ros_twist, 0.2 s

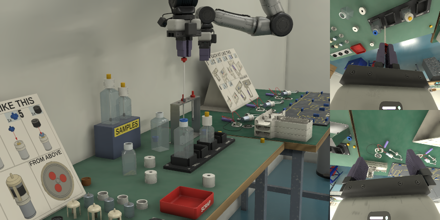R 196 -193 282, 0 0 -100, 0 -100 0, 94. L 226 331 347, 0 0 -100, -77 -64 -1, 7. Base. Camera 65 1759 479, 15 -96 -21, -99 -15 -2

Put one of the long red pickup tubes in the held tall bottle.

right_twist: {linear: {x: 0.000, y: 0.000, z: 0.000}, angular: {x: 0.00, y: 0.00, z: 0.00}}
right_gripper: {position: 0.094}
left_twist: {linear: {x: -0.013, y: 0.227, z: -0.057}, angular: {x: 0.00, y: 0.00, z: 0.84}}
left_gripper: {position: 0.000}
cmd_vel: {linear: {x: 0.000, y: 0.000}, angular: {z: 0.00}}
